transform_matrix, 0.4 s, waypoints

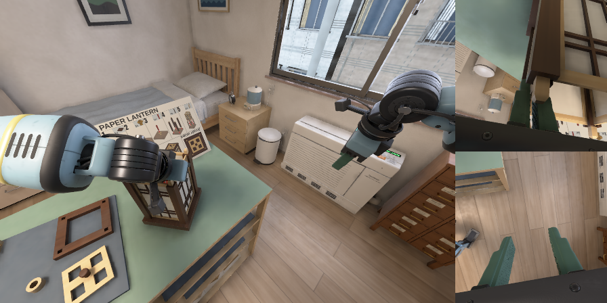R 476 -328 284, 25 -1 -97, 69 -70 19, 44. L 480 136 234, 58 -8 -81, 16 99 1, 5. Base. Camera 148 -2 606, 75 -2 -66, -2 -100 0
right matrix: 0.681 0.687 0.254 0.476 0.711 -0.703 -0.008 -0.328 0.173 0.186 -0.967 0.284; gripper: 0.044
left matrix: -0.798 0.159 0.581 0.480 0.136 0.987 -0.084 0.136 -0.587 0.012 -0.810 0.234; gripper: 0.005
base: 0.000 0.000 0.000

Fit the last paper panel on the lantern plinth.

right matrix: 0.685 0.685 0.249 0.476 0.709 -0.705 -0.010 -0.328 0.168 0.183 -0.969 0.284
left matrix: -0.798 0.158 0.582 0.480 0.135 0.987 -0.083 0.136 -0.588 0.012 -0.809 0.233; gripper: 0.020
